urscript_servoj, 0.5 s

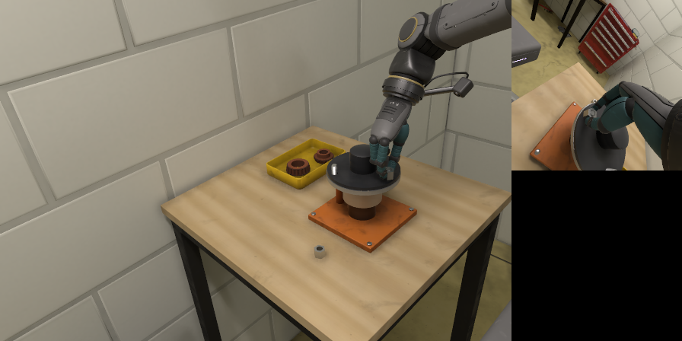R joints -31 9 -44 110 43 78 -118, 398 41 127, -1 -1 -100, 0 100 -1, 4, tips 12 27 104, 14 52 105, 5 37 54. Torso joints 448. Base. Camera 67 562 504, 69 -52 -51, -65 -75 -12
servoj([-0.5427, 0.1586, -0.7736, 1.9218, 0.7478, 1.3610, -2.0594])
rq_move(241)
set_thumb([0.012, 0.027, 0.104])
set_index([0.014, 0.052, 0.105])
set_middle([0.005, 0.037, 0.054])
set_torso([0.448])
set_base([0.000, 0.000, 0.0000])

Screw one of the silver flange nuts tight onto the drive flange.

servoj([-0.4335, -0.3130, -0.4683, 2.3355, 0.3796, 0.5642, -0.8407])
rq_move(255)
set_thumb([0.015, 0.044, 0.099])
set_index([0.016, 0.034, 0.098])
set_middle([0.005, 0.038, 0.053])
set_base([0.000, 0.000, 0.0001])
